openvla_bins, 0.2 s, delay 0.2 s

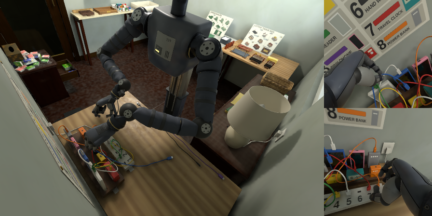R -334 56 872, -15 95 28, -94 -5 -33, 15, tips 18 25 106, 17 68 108, 6 44 74, -10 40 66, -21 39 60. L -296 158 644, -42 72 55, 71 -11 70, 0, tips 15 -38 125, 16 -54 126, 6 -45 63, -10 -43 56, -22 -42 51. Base. Camera 856, 12 -68 -72

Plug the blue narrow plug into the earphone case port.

128 128 128 128 128 128 42 128 128 128 128 128 128 128 128 128 128 128 128 128 128 128 136 122 133 131 127 130 0 128 128 128 128 128 128 128 128 128 128 128 128 128 128 128 128 128 128
